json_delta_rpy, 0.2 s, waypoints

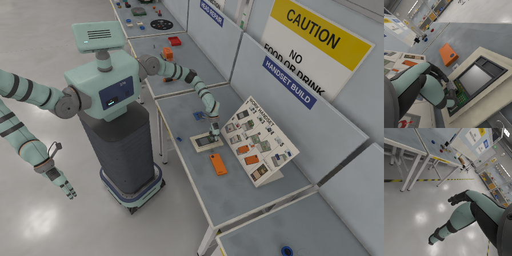R 308 -412 209, 0 0 -100, 100 0 0, 81, tips 13 -10 103, 18 89 104, 3 90 105. L 495 334 31, -2 -4 -100, -91 41 0, 12, tips 14 -22 91, 14 -56 92, 5 -36 57. Base. Camera 885 -397 1041, -40 52 -75, 73 67 8

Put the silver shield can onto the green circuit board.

{"right": {"position": {"x": 0.0, "y": -0.1, "z": 0.0}}, "left": {"position": {"x": -0.9, "y": 1.0, "z": -1.5}, "rotation": {"roll": -1.1, "pitch": 0.0, "yaw": 0.0}, "grip": 0.00, "thumb": {"thumb_x": 0.6, "thumb_y": -2.6, "thumb_z": -1.5}, "index": {"index_x": 1.0, "index_y": 5.0, "index_z": -2.0}, "middle": {"middle_x": 0.0, "middle_y": -1.0, "middle_z": -1.0}}}
